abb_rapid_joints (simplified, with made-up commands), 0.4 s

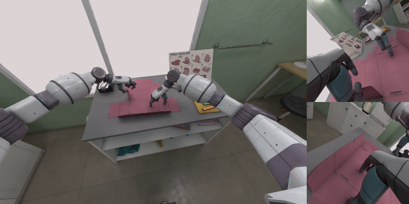R joints 75 37 -57 85 92 -74 -63, 710 -117 21, 0 0 -100, -13 99 0, 59, tips 26 4 153, 20 113 154, 8 54 92. L joints 90 39 -76 76 117 -44 -62, 832 88 85, 12 -29 -95, -24 92 -31, 11, tips 24 -36 134, 26 -81 135, 8 -54 93. Torso joints 460. Base. Head -8 49. Camera 199 -10 636, 66 -9 -75, -14 -99 0
T_ROB_R: MoveAbsJ [75.1,37.4,-57.4,85.3,91.7,-74.2,-63.2], v10, fine, tool0;
T_ROB_R: g_MoveTo 59.4;
T_ROB_R: Set_thumb [25.8,3.7,152.7];
T_ROB_R: Set_index [20.3,112.7,153.7];
T_ROB_R: Set_middle [8.4,54.3,91.9];
T_ROB_L: MoveAbsJ [89.9,39.4,-75.9,76.1,117.1,-44.2,-62.3], v10, fine, tool0;
T_ROB_L: g_MoveTo 10.7;
T_ROB_L: Set_thumb [24.2,-36.3,133.5];
T_ROB_L: Set_index [26.2,-80.5,135.1];
T_ROB_L: Set_middle [8.4,-54.1,92.7];
Set_torso [459.7];
Set_base [0.0,0.0,0.0];
Set_head [-7.9,48.8];

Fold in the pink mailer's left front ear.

T_ROB_R: MoveAbsJ [74.3,36.8,-57.8,83.5,91.6,-73.7,-65.2], v30, fine, tool0;
T_ROB_R: g_MoveTo 55.8;
T_ROB_R: Set_thumb [21.4,6.2,153.0];
T_ROB_R: Set_index [21.6,109.0,154.5];
T_ROB_R: Set_middle [8.4,54.3,92.0];
T_ROB_L: MoveAbsJ [90.1,44.7,-77.0,81.1,115.8,-47.6,-59.7], v200, fine, tool0;
T_ROB_L: g_MoveTo 26.9;
T_ROB_L: Set_thumb [24.1,-25.4,134.6];
T_ROB_L: Set_index [24.8,-91.0,135.1];
T_ROB_L: Set_middle [8.7,-54.0,92.6];
